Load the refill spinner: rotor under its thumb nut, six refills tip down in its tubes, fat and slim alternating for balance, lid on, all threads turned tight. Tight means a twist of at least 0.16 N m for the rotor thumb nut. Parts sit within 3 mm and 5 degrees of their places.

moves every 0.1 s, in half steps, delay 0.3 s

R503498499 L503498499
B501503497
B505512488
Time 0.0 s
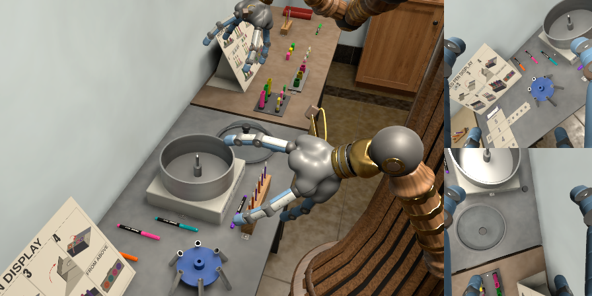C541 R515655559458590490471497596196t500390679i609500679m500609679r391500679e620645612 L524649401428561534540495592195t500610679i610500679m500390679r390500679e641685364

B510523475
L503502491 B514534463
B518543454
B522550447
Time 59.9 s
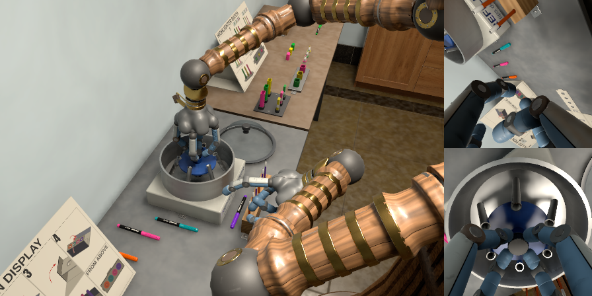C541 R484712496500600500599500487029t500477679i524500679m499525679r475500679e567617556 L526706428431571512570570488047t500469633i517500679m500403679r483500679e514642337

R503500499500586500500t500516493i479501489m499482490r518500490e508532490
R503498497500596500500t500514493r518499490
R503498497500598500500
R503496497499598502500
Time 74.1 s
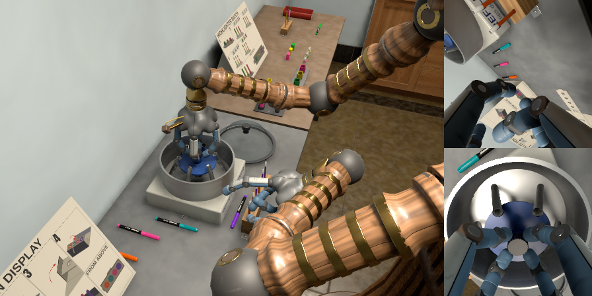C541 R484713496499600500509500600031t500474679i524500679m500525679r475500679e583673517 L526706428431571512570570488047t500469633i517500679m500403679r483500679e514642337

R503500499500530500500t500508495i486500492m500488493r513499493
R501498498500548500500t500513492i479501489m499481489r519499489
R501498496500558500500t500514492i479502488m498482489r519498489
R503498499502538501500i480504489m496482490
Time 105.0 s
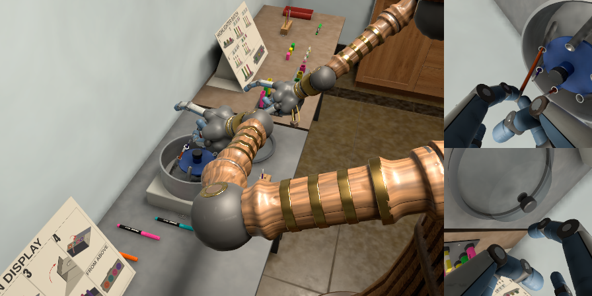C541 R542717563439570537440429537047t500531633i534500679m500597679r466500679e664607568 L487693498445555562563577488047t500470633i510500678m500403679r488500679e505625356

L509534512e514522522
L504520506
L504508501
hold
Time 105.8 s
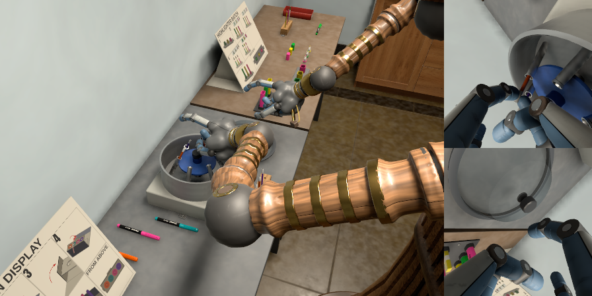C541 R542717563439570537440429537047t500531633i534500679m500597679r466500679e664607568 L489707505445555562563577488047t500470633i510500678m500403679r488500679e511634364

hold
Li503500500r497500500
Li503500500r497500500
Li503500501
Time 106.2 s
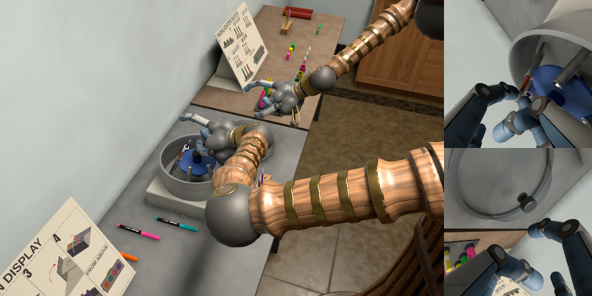C541 R542717563439570537440429537047t500531633i534500679m500597679r466500679e664607568 L489707505445555562563577488047t500470633i512500677m500403679r486500679e510633364

Li503500501
hold
hold
hold
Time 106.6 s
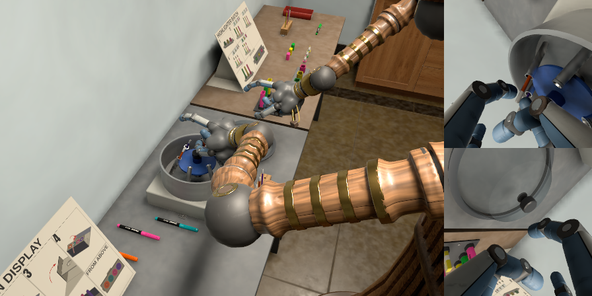C541 R542717563439570537440429537047t500531633i534500679m500597679r466500679e664607568 L489707505445555562563577488047t500469633i516500678m500403679r483500679e510633364

L503488491
L505478485
L509466475
L518462468497500501500e485474482
L537476460491500501500e486474487
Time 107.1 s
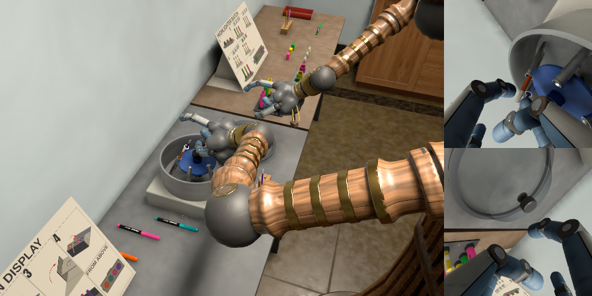C541 R542717563439570537440429537047t500531634i534500679m500597679r466500679e664607568 L489706504445555562563577488047t500469633i517500678m500403679r483500679e510633363

L558494455487502502500e493486495
L575506450484500503500e498496499
L581512444482500504500e500498506
L584516442480500503500e501502509
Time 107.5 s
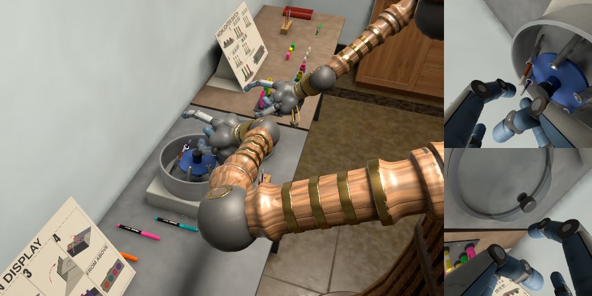C541 R542717563439570537440429537047t500531633i534500679m500597679r466500679e664607568 L493700498444557561562577485047t500470633i517500678m500403679r483500679e507629358

L584518441480500503500e504506514
L584522441480500503500e508510520
L581526444480500503500e511516523
L575530448480500502500e512518525
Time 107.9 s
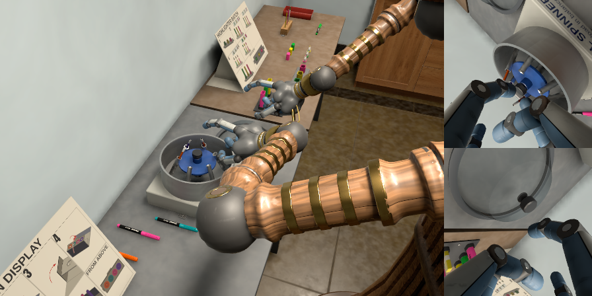C541 R542717563439570537440429537047t500531633i534500679m500597679r466500679e664607568 L510702486444563554561576475047t500469633i517500678m500403679r483500679e507629358

L566532455482500502500e514522526
L547536470489500502500e514522520
L525540483493500502500e514522515
L509542493e513520511
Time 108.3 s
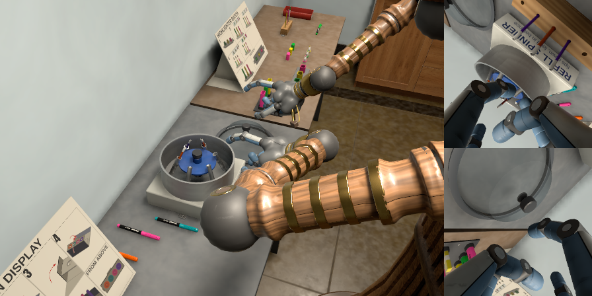C541 R542717563439570537440429537047t500531634i534500679m500597679r466500679e664607568 L527708474443569545559573464047t500469633i517500678m500403679r483500679e509632361

L501540498e511516506
L498534499e509512505
L501526498
L503512499
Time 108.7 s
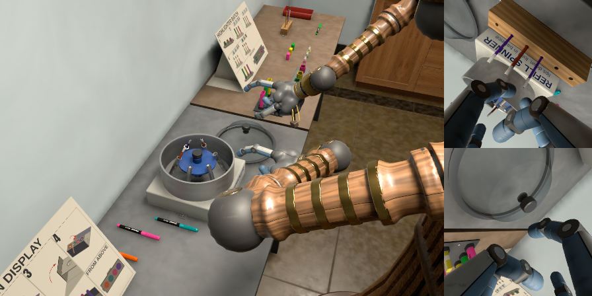C541 R542717563439570537440429537047t500531633i534500679m500597679r466500679e664607568 L533717470442570541558571460047t500470633i517500678m500403679r483500679e512636363

L503502499
hold
hold
Li497500500r503500500
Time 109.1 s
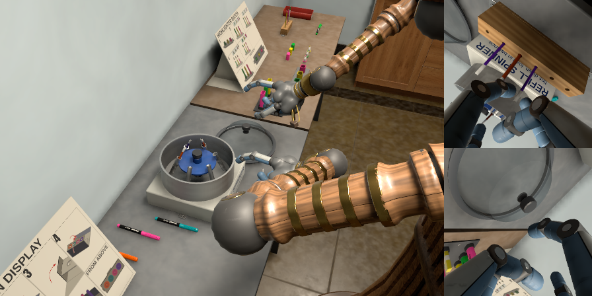C541 R542717563439570537440429537047t500531633i534500679m500597679r466500679e664607568 L533723470442570541558571460047t500470633i517500678m500403679r483500679e513639364

hold
hold
Li497500500r503500500
Li497500500r503500500
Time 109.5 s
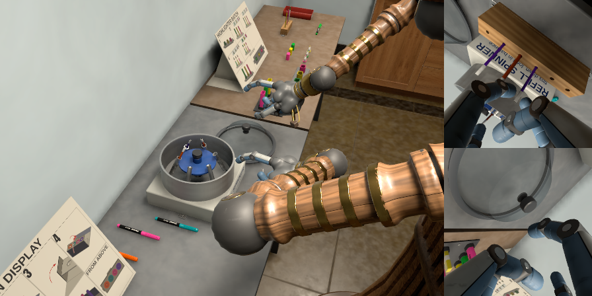C541 R542717563439570537440429537047t500531634i534500679m500597679r466500679e664607568 L533723470442570541558571460047t500469633i516500679m500403679r484500679e513639364

Lr504500499
Li496500499r505500498
Li496500499r505500498
Li495500498r505500497
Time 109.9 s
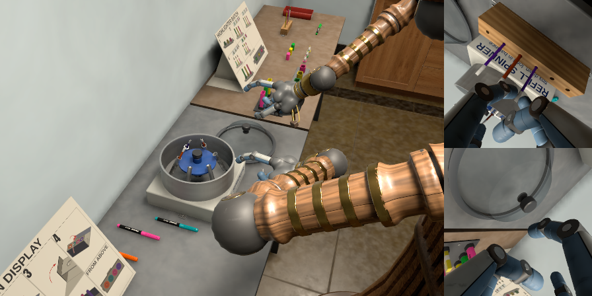C541 R542717563439570537440429537047t500531633i534500679m500597679r466500679e664607568 L533723470442570541558571460047t500470633i513500679m500403679r487500679e513639364

Li495501497r506499497
Li494501496r506499496
hold
Li494501497
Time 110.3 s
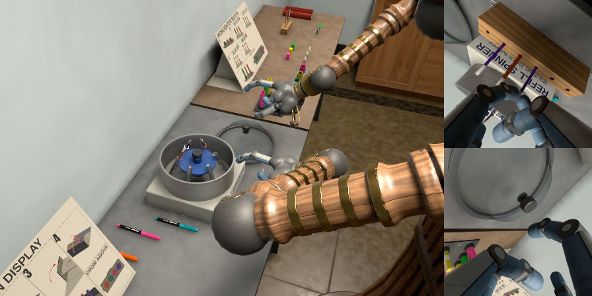C541 R542717563439570537440429537047t500531633i534500679m500597679r466500679e664607568 L533723470442570541558571460047t500470633i511500679m500403679r490500678e513639364

L501486498
L501470498i495501498r505499498
L501448498e489478502
L501430498498498499500e483468505
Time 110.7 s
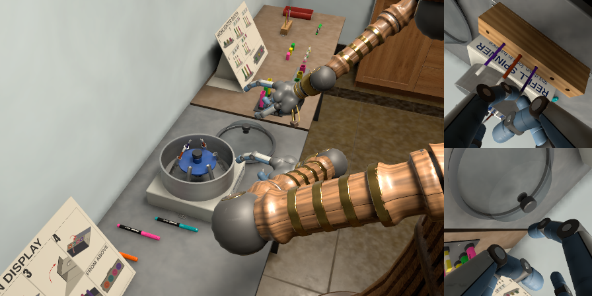C541 R542717563439570537440429537047t500531634i534500679m500597679r466500679e664607568 L533723470442571541558571460047t500469633i511500678m500403679r490500678e513639364

L501418498496498501500e483462513
L497412501492500504500e482458521
L488406509487500506500e482450534
L477406517482500509500e485444543
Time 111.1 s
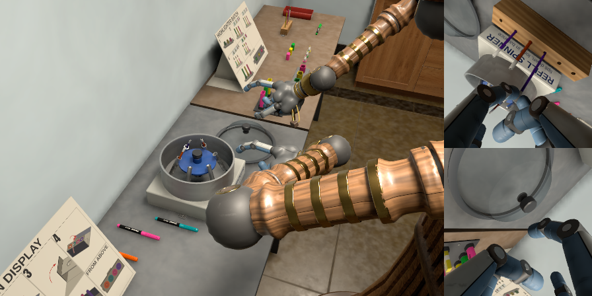C541 R542717563439570537440429537047t500531633i534500679m500597679r466500679e664607568 L533710470442571540558570459047t500470633i511500678m500403679r490500678e511634363

L458416528480500510500e487438549
L443430535480500510500e490438547
L428448543482498510500e493444544
L420466548484498509500e498454542
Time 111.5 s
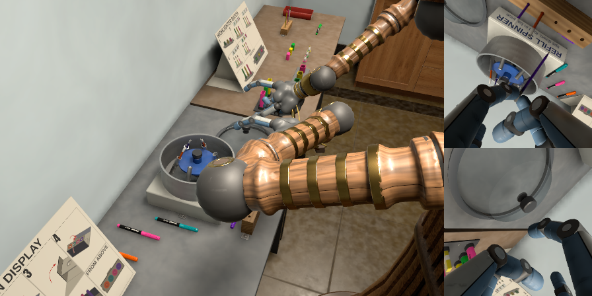C541 R542717563439570537440429537047t500531633i534500679m500597679r466500679e664607568 L528690473439572533555568452047t500470633i511500679m500403679r490500678e507623369

L415484549485500507500e503464541
L415496549485500507500e505470540
L415500551487502508500e510478544
L415502549487502506500e513484543
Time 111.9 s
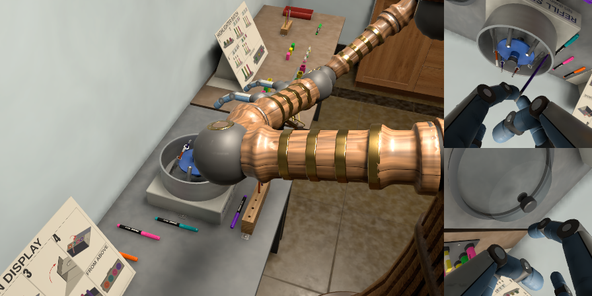C541 R542717563439570537440429537047t500531634i534500679m500597679r466500679e664607568 L512681482434572522551564443047t500469633i511500679m500403679r490500678e505611378

L425512537489500507500e513490536
L441522524492500506500
L464526506
L483522494499502502500
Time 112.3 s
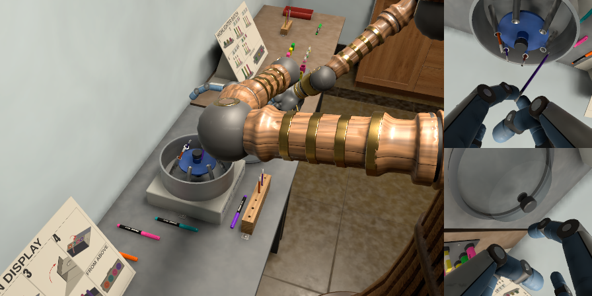C541 R542717563439570537440429537047t500531633i534500679m500597679r466500679e664607568 L492681493431571514548559435047t500470633i511500679m500403679r490500678e507606387

L495514490
hold
L503500497
hold
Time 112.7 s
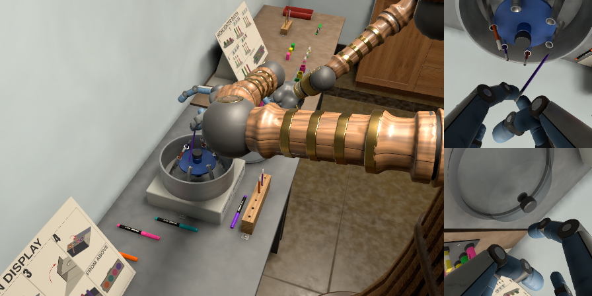C541 R542717563439570537440429537047t500531633i534500679m500597679r466500679e664607568 L485687495429570511547558433047t500470633i511500679m500403679r490500678e508607391

hold
hold
L503496497504500499500
L503496497507500498500
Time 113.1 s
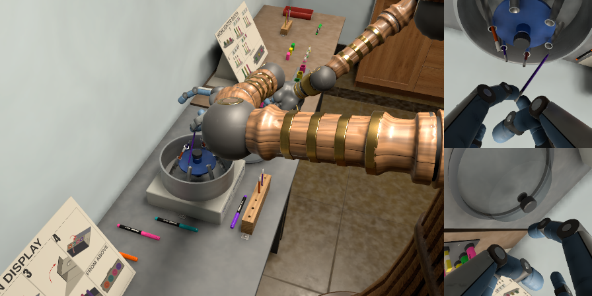C541 R542717563439570537440429537047t500531634i534500679m500597679r466500679e664607568 L485687495429570512546558433047t500469633i511500679m500403679r490500678e508607390

L504498495510500497500
L505502493510500497500
L501512490507500498500
L500520489e500510494
